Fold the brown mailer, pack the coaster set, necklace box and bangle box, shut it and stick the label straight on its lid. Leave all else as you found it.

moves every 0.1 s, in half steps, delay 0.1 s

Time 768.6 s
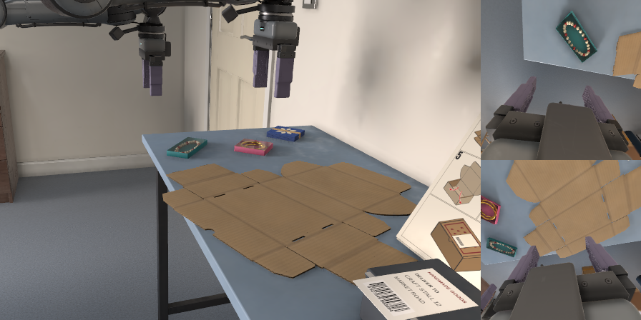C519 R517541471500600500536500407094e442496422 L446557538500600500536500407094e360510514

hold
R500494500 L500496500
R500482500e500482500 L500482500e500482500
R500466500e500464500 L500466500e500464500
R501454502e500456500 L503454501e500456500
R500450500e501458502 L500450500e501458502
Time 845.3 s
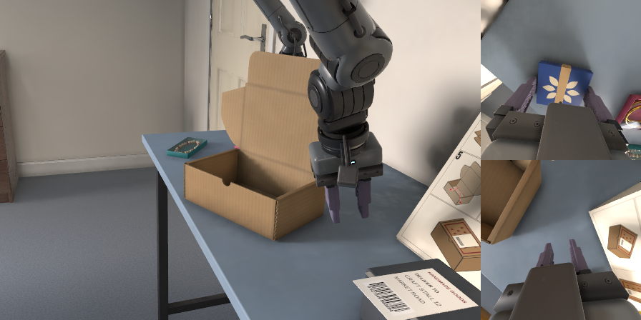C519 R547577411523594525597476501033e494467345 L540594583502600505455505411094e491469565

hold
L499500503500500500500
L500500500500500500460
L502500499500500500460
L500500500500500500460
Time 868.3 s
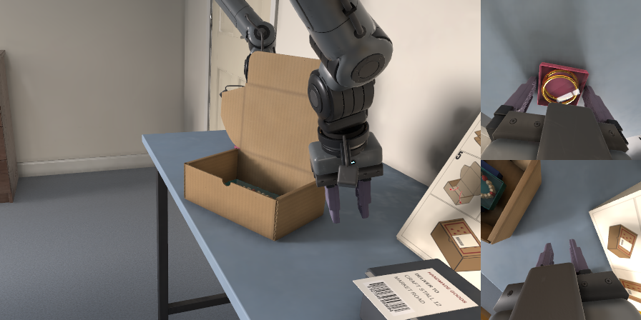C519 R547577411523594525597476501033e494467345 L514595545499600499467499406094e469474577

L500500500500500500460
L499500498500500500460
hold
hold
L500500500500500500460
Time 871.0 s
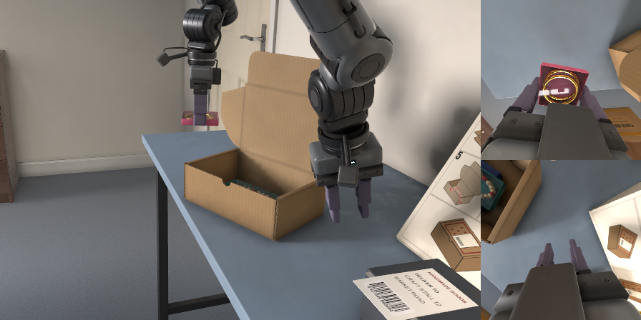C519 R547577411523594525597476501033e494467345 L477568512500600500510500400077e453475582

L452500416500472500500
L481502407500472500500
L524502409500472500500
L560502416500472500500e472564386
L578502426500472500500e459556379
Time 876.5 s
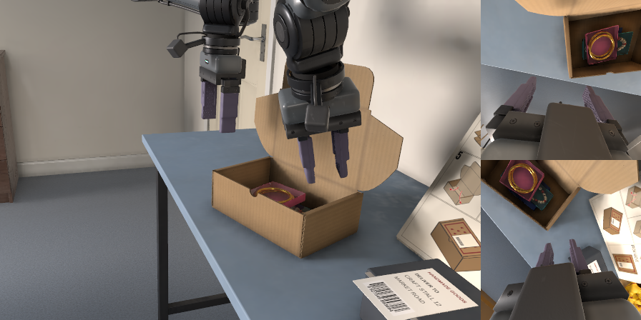C519 R534555399523594525597476501033e484445331 L492555459499600499539500408094e447490524

R500474500e501468504 L501476502e518460519
L501492502
hold
hold
hold
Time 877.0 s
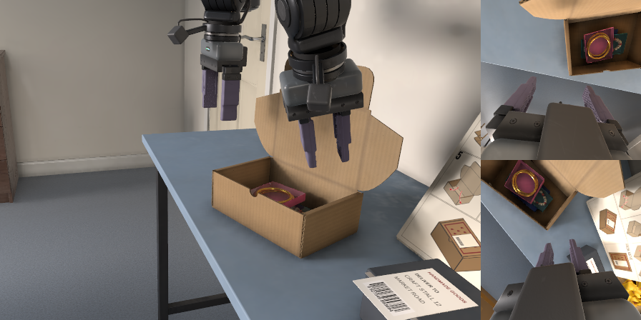C519 R534550399523594525597476501033e484438331 L492550460499600500539500408094e449482526

hold
B500498502
B502492509
B504482522
B507471535
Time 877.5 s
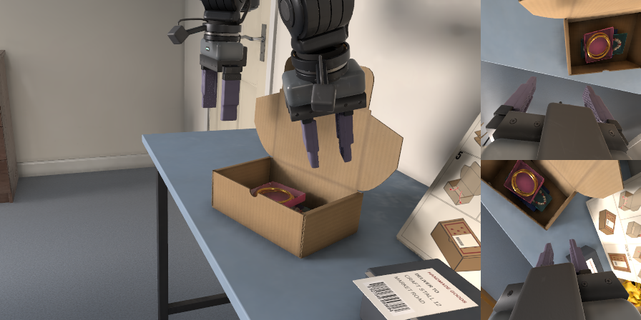C519 R535550399523594526597476503033e486438330 L493550459499600500541500409094e448482524

R501498497 B510461547
B512453557
B514446565
B516442570
B517440573
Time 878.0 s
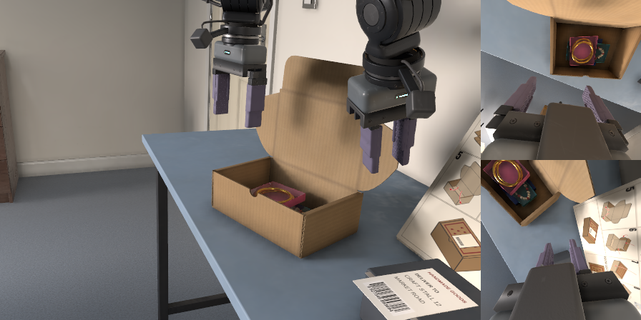C519 R556550397517594530594476523033e519438321 L502550447499600499559500419094e445482504

B517441572
L500500500502500499500 B516443570
B514448565
B512454557
L497500503 B510461547
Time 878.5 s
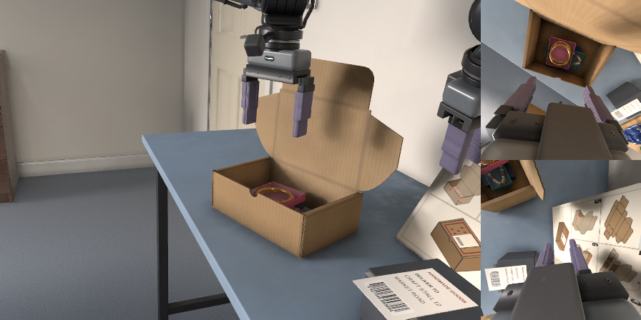C519 R583550402508594533585476547033e568438318 L518550435500600500578500438094e448482474

B507471536
B505481523
B502492510
hold
hold
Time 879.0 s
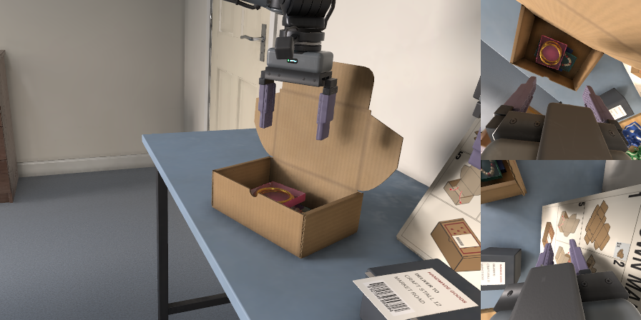C519 R593550405505594534580476555033e590438321 L525550432500600500584500446094e451482462

hold
hold
hold
hold
R466482522497496508500 L479496530502526488500
R431466542492490518500 L457494560502552478500
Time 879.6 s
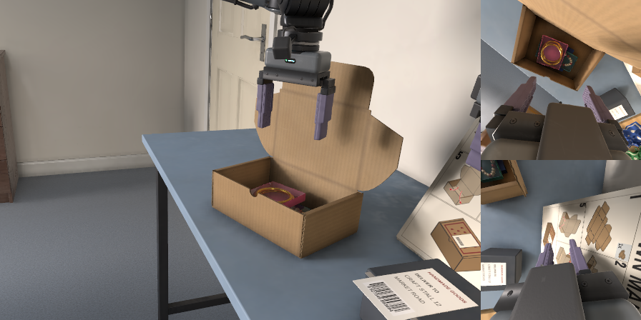C519 R592550405505594534580476555033e589438321 L524550432500600500584500445094e451482462

R414460560492488523500 L441494579503560475500
R416460554491490521506 L443492569501560474500
R420458549490490519500 L442492561499560475500
R424460547490490519500 L440490566499562475460
R453476529 L443490568501562474460
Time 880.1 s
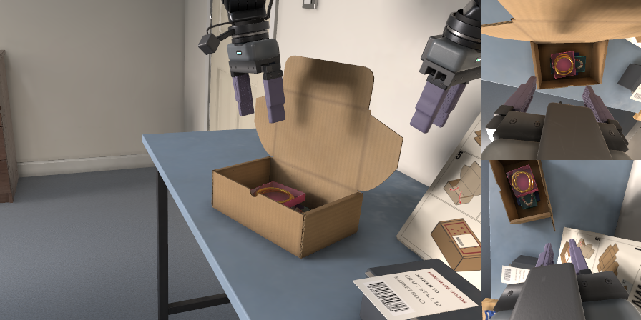C519 R571540418486595526577494564033e592443332 L511548449522598496542487410094e438465506

R485492510498498505500 L445490567502560471460
L446490564500560472500
L450488569502560471500
L460488574502560471460
L474490575502560473471
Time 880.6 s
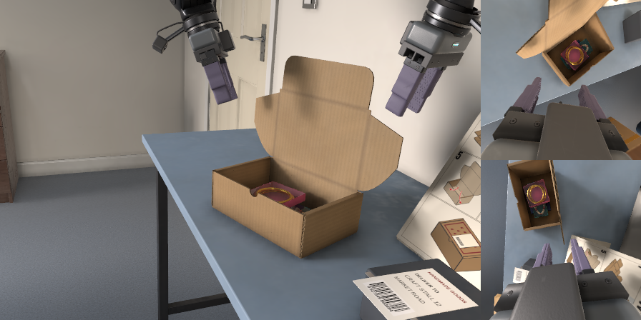C519 R565536422479595523575500566039e593445337 L496545468539590479482485403069e418441522

L509492572501560474500
L542494563501558476500e537488522
L563496551501548480500
L562498542500536485500
L542500524501522491500
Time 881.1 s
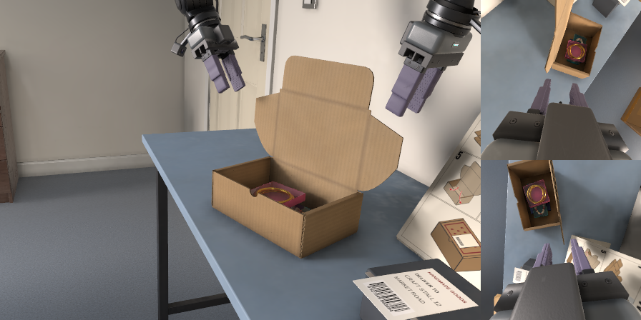C519 R565537422479595523575500566039e593445337 L502543487541580456430498429040e423434529

L521500511500510496500
L508500503
hold
hold
hold
hold
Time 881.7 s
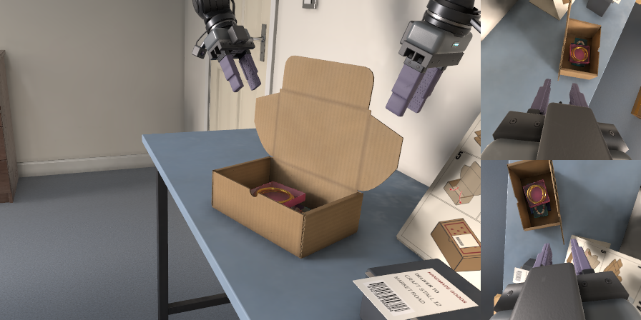C519 R565536422479595523575500566039e593445337 L506543489541579453425500434040e426434529

R498500501
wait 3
R497516503 L508514493
R493534509 L515528483
R491540510 L518534480
R492538512e494514517 L517532483
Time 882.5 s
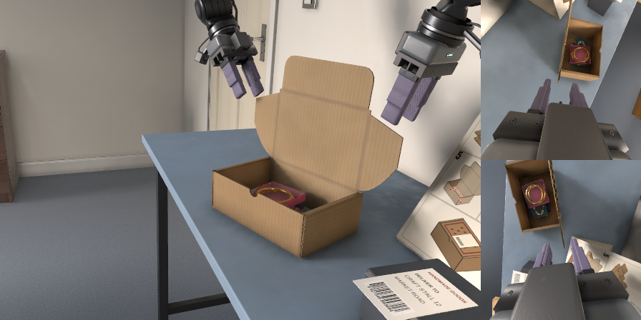C519 R564542424479595523575500566039e591449339 L509548487541579453425500434040e429438528

R493538509 L517532483
R495536510 L515530483
R495522504 L508518488
hold
R501500502
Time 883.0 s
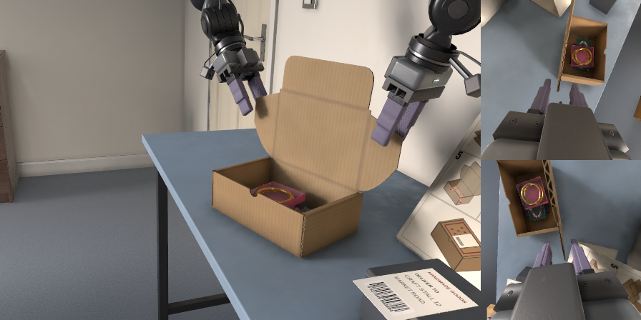C519 R563550426479595523575501566039e590452343 L512554483541579453425500434040e434443526

R501500502500500500460 L500500500500500500460
L500500500
hold
hold
hold
hold
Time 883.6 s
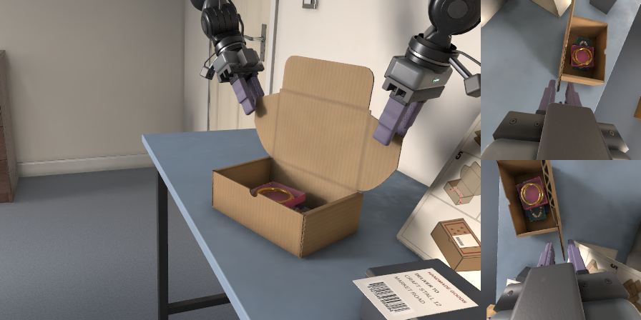C519 R563550426479595523575500566021e590452343 L512554483541579453425500434016e434443526

hold
hold
R501500497500502500500 L499502496501498502500
R496500495500514500500 L494504491501484502500
R493500492502528499500 L490504487502470499500
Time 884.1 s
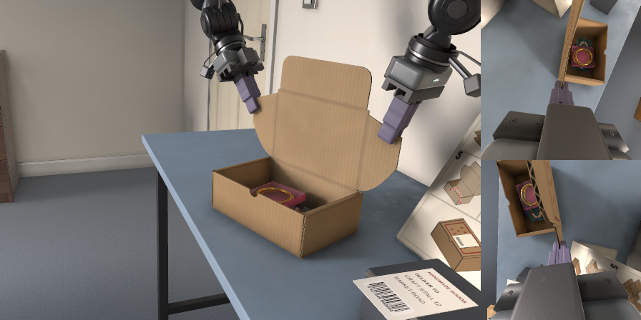C519 R563550426480595523577500564001e589452343 L512554483542579454426500432002e433443526

R487500490502536499500 L487504484502466499500
R488500492500536500500 L487504484500466500500
R487500494500536500500 L489504483500464500500
R487500494502536499500 L490504480500464500500e474510484
R486500492502536499500 L490504480500464500500e480514482
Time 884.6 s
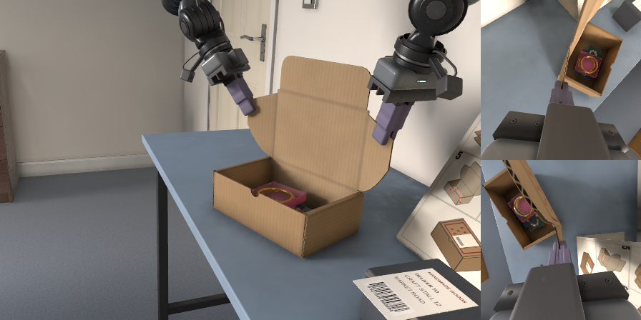C519 R559549424490595530593499536001e586453336 L509554479555578472453502412002e423445522

R486500497502536499500 L492504480499464498500e480518478
R486502497502536499500 L492504480501464497500
R483502496502534499500 L494504479501466497500
R484502498504534499500 L496504478501466497500
R484502498504534499500 L496504478501466497500
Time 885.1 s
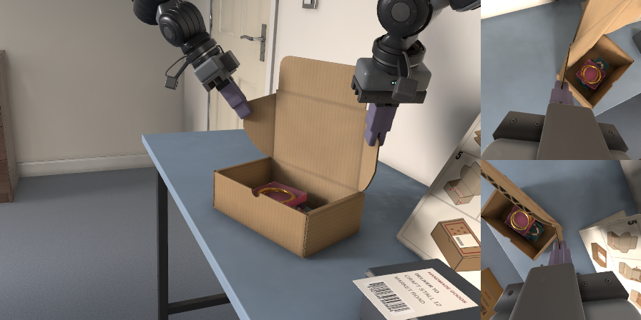C519 R556550423502594534600497503001e580455330 L507554474563577493485503401002e417450515

R482502498504534499500 L496506478500464496500
R483502500504534499500 L498506479500464496500
R483504500504534499500e483516500 L500506478500466496500
R483504500506534500500 L500506478500466496500
R482504503506534500500 L500506478500466494500
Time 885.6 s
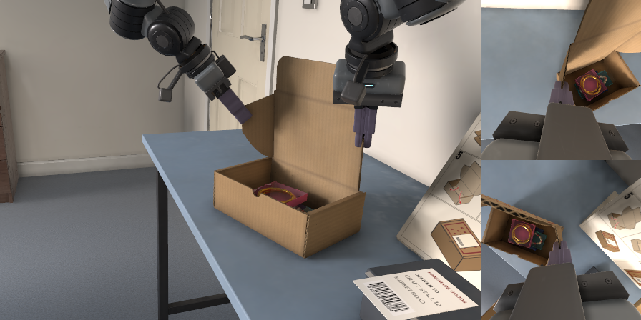C519 R552550422516592535595495469001e574459328 L506555469566574516518505402002e415460503

R482504503506534498500 L502508478500466494500e513542441
R482504503508534499500 L503508480502466493500e518542437
R484504502508532499500 L505508479500466494500
R484504504508532499500 L505508479499466492500
R485504506508532499500 L505508481499466492500
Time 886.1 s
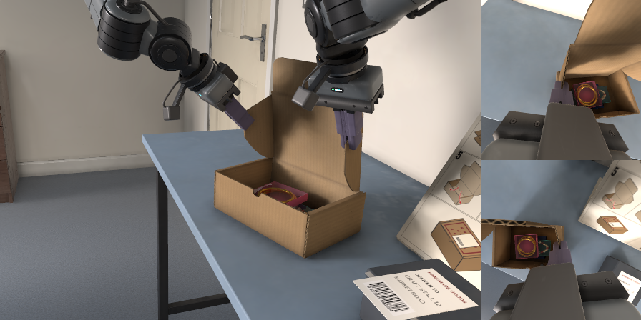C519 R547551423530589534579497439001e569465332 L507556463562569538550503413002e418472486

R484506504508532499500 L505508481499466492500
R483508505510530498500e473526536 L505510481500470489500
R479514495515518490500 L496516484508482482500e510516421
R478520487521504481500 L488524485518494476500e501510416
R476524482523498476500e445524507 L482530486522498474500e513508413
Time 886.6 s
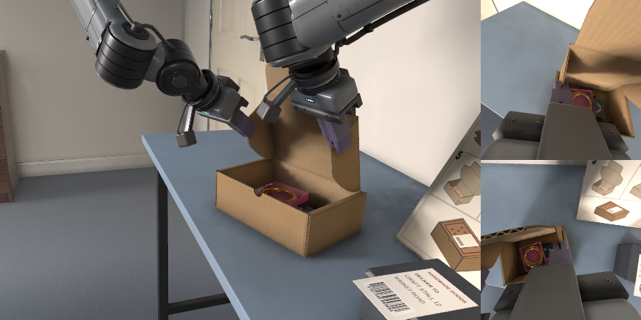C519 R543554422544582537562502421001e561473341 L508559459559557557570499428002e423479464

R479524485522500474500e429524495 L484530487522498474500e529506409
R482520488518500480500e437518493 L487526490518500480500e538504416
R487516490513498484500e451512496 L493520494514498486500e548500425
R491514493512498487500e456508498 L497518499514498486500e570498421
R491512495511498489500e463508498 L495516493509498490500
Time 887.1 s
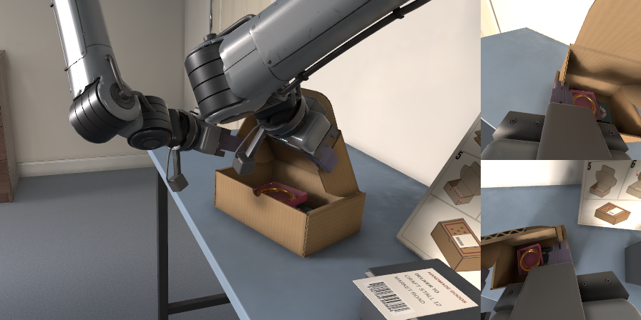C519 R539560418560562551563503422001e542479341 L505566456570530565569497428002e435480437

R494504496 L493510492
R497500499502500499500 L499504496500500500500
L500504500
hold
hold
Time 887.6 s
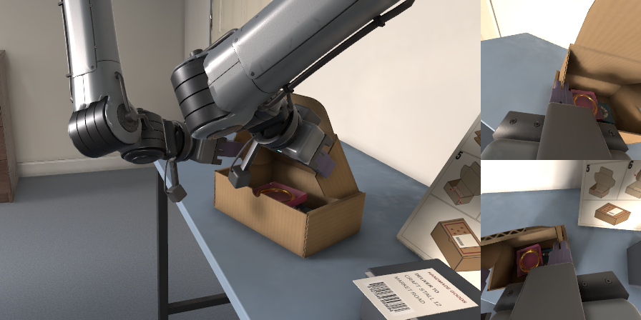C519 R538561418562559552562503422001e540479341 L504566456570527566569497428002e441480432

R500500500500500500514
hold
hold
hold
hold
hold
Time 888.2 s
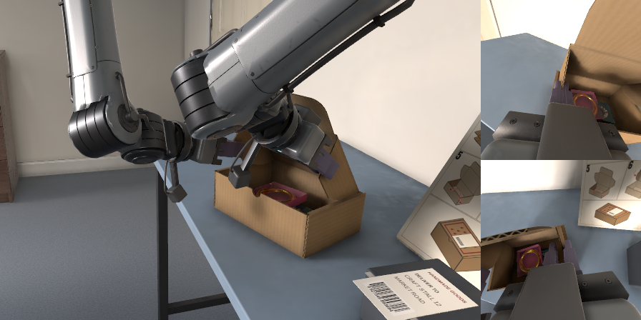C519 R538561418562559552562503422016e540480341 L504566456570527566569497428002e442480432

R494488490
R479462463e487486449
R472446446496494500500e481476419
R482452455487482499500e499470421
R497460475481474497540e516468431
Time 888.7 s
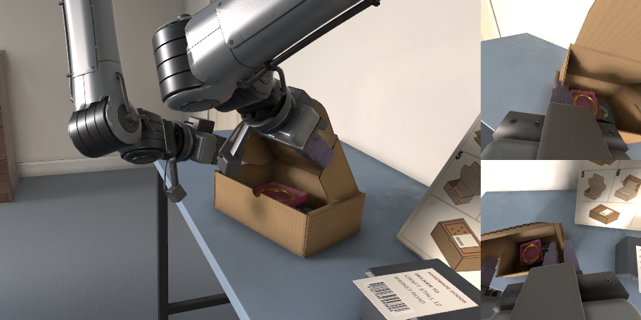C519 R533552410559561553565501424015e537477332 L503566456570527566569497428002e442479431

R504464483480470497540e521466438
R502466484480470497540e520464443
R505464485480470497540e527464453
R506464489478470498540
R508464493478470498534
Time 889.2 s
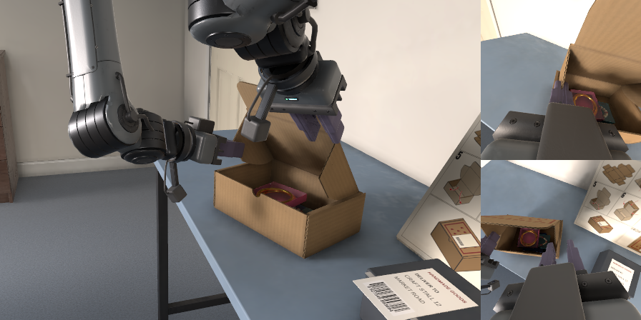C519 R534542405546571554584486447032e543467315 L503566456570527566569497428002e442480431

R507464502480470497500
R508466510480470497500
R507470519478470498500
R508476525478470498500
R506482532478470498500
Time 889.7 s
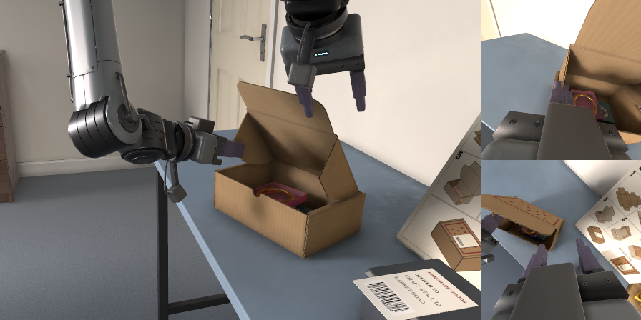C519 R536533408532581549595476478059e554461312 L504566456570527566569497428002e442480431

R505486535478472500500
R506488536480472499500
R506490536480470497500
R503492535478470498500
R502490538478470500500
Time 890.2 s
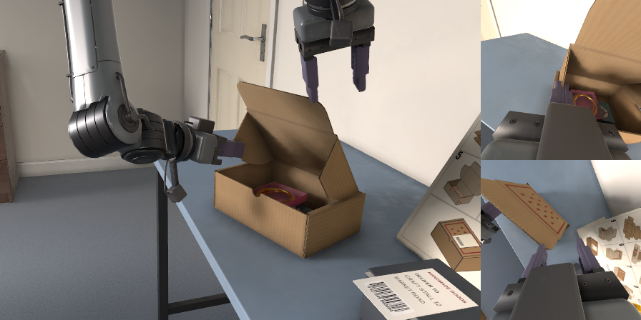C519 R538529418521590539596473511059e561463319 L504566456570527566569497428002e442480431

R500492539478470500500
R497496536478472498500
R492498533478472498500
R490502534478470500500
R485508532478470500500
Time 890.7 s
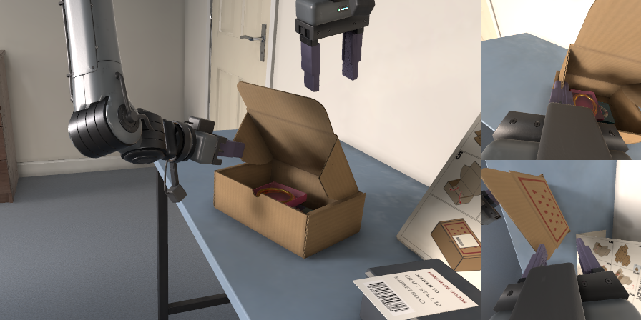C519 R537528428513596524588477542059e551471325 L504566456570527566569497428002e442479431

R479512530478470498500
R475514535481474497500
R461524543487482499500
R456530541493488498500
R462528513502496495500
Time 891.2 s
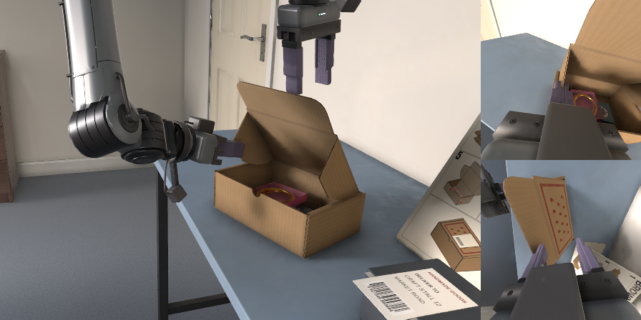C519 R529533438511599510575485565059e540479342 L503566456570527566569497428002e442479431

R471528486507500491500
R479534478511500489500 L502502499498498501500
R483542483514500486500
R489550489515500483500
R498552494515500483500
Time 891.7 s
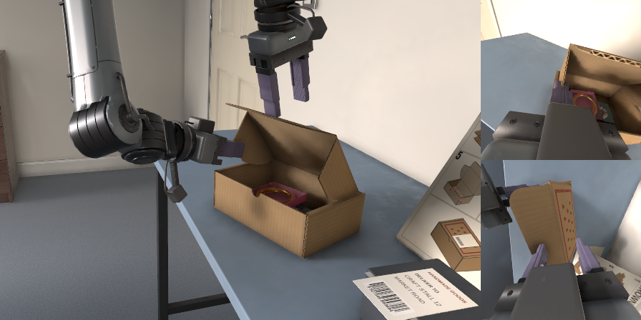C519 R522542436521596519572471563059e559476350 L504566456570527566569497428002e442479431

R504550499514500486500
R504536500512500487500
R498508494
R494482491
R494470491
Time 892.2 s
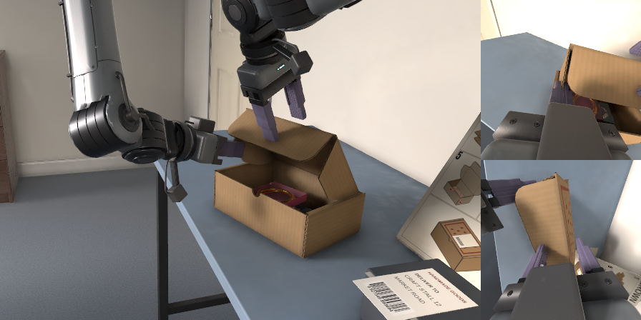C519 R522549435532591528568458560059e572469369 L504567456570527566569497428002e442480432

R496472495
R497484499
hold
R500500500
hold
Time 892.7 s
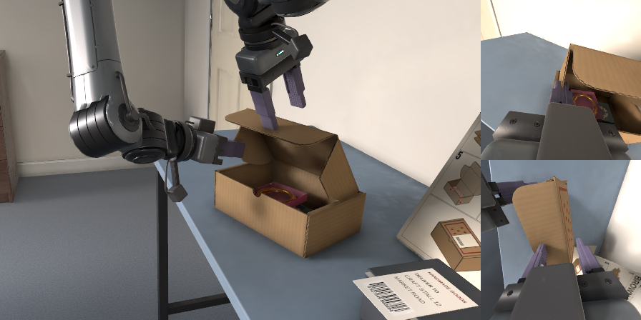C519 R522544434531591528568458560059e574468369 L504567456570527566569497428002e441480432

L500502500498500501512
hold
hold
hold
L500502500500500500500
hold
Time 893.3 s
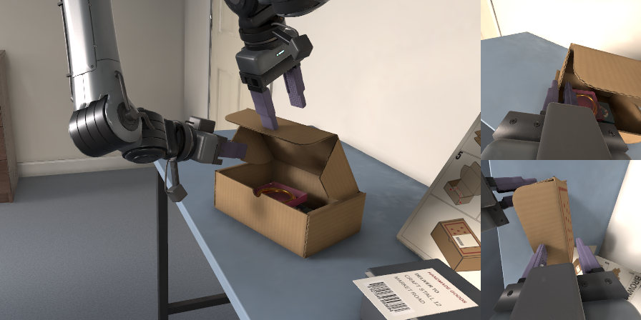C519 R522544434531591528568458560059e574468369 L504567456570528566569497428014e441480432

L490496495
L457484485499502503500e423496517
L437478488499508509500e379490541
L440482511498516516500e371484576
L459486531496520523500e384478599
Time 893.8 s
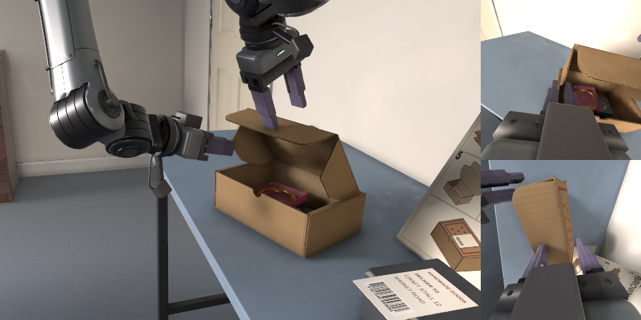C519 R522544434531591528568458560059e574468369 L496564453570530564568499426014e427478436

L467488541495524526500
L471490541495526526500
L478494547495524526500
L490496551495524526486
L505500552495524526500
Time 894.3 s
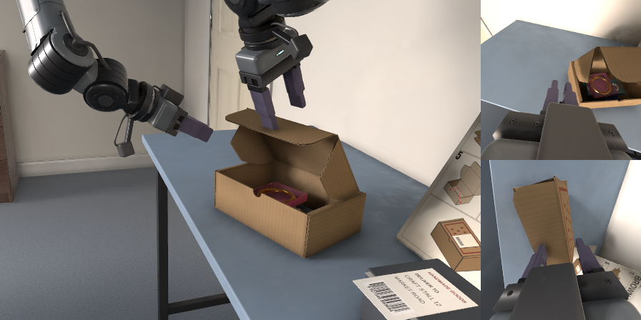C519 R521544434531591528568458560059e574468369 L487561464573550547549509414014e403470466

L520504550494524528500
L532508543494524528500
L537510539495524526500
L541514533493524526500
L543514533494524528500
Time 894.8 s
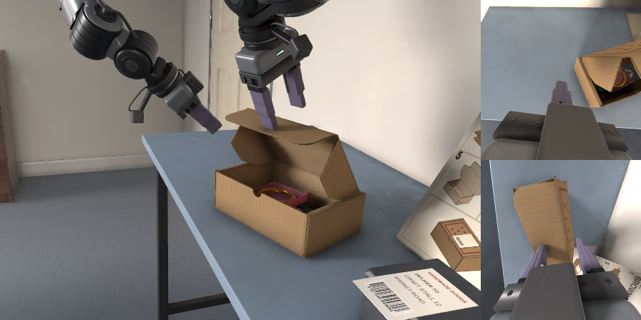C519 R521544434531591528568458560059e574468369 L492563477566570528525515404000e402462489

L545512532496526527500
L544512530494526528500
L544512530494524528500
L546512529493524526500e558502538
L546514525493524526500e568508531
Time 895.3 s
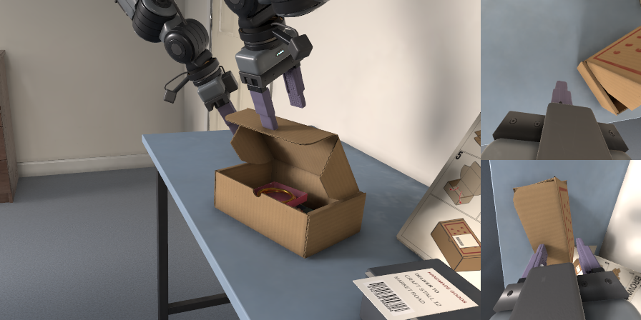C519 R521544434531591528568458560059e574468369 L504566486549586511498514401000e412460502

L547516520494524528500
L550518506494524528500
L552518497494524528500
L547518484494524528500
L545518474494524528500
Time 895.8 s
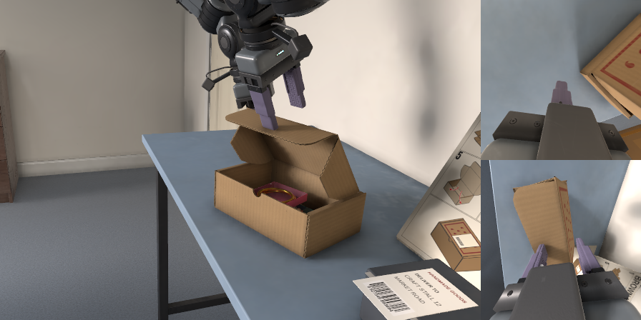C519 R521544434531591528568458560059e574468369 L518571490526596497473505404000e434465506

L539518463494524528500
L535518458496524527500
L529518454496524529500
L532516451496522527500
L540516443497516520500
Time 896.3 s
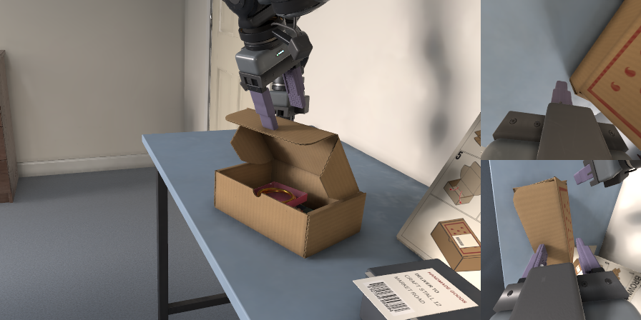C519 R521544434531591528568458560059e574468369 L528576480499599490452490413000e464469498

L545522435497510514500
L555526427
L555524431
L528516446
L506510465
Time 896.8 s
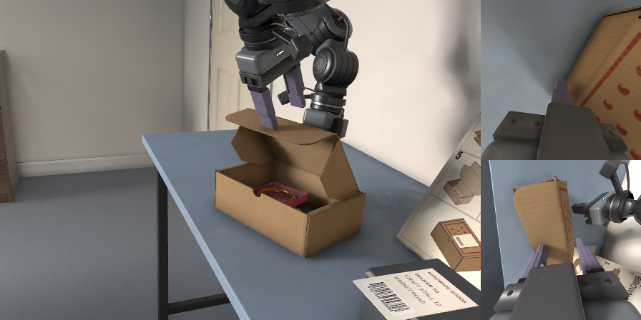C519 R522544434531591528568458560059e574468369 L542582462487598488446483418000e492466477

L495508472
L496506474
L498504484500502500500
hold
hold
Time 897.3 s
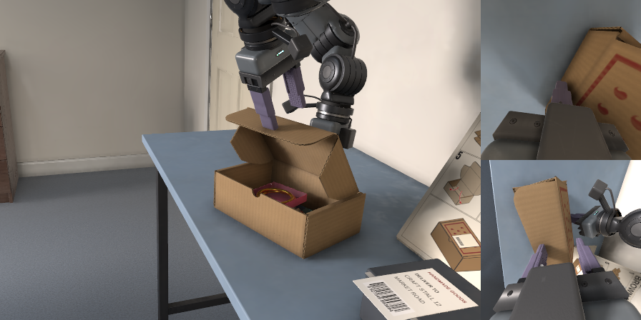C519 R521544434531591528568458560059e574468369 L542584455487598489446483418000e493467472

R494518496
R491536493
R487540490
R490540491
R496540495
